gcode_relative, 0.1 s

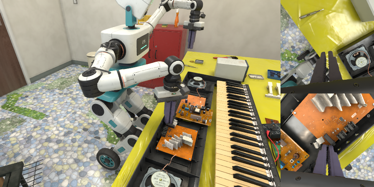R 406 -375 36, 0 0 -100, -82 -58 -1, 6. L 400 270 207, 0 0 -100, 91 -42 0, 8. Base. Camera 506 -974 516, -32 81 -50, 93 36 0

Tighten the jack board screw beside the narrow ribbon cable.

T1 G91 G1 X1.5 Y0.6 Z0.0 A0.0 B0.1 C-8.5 S0.0
T2 G91 G1 X0.0 Y0.0 Z0.0 A0.0 B0.0 C0.0 S8.8
